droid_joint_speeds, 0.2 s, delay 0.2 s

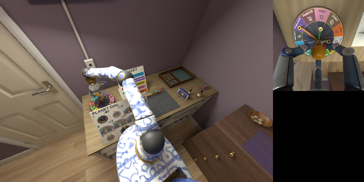R joints 11 68 58 62 -54 75 -104, 639 155 143, -1 1 -100, -81 59 1, 51, tips 0 -33 147, 29 17 146, -29 16 146. Torso joints 588. Base. Camera 8 112 809, 56 -33 -76, -50 -87 0

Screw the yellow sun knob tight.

[0.01, 0.01, 0.04, 0.01, -0.04, 0.02, -0.56, 0.72, 0.000, 0.006, 0.002, 0.000, 0.000, 0.000, 0.008, -0.004, 0.000, 0.000, 0.000, 0.000, 0.00]
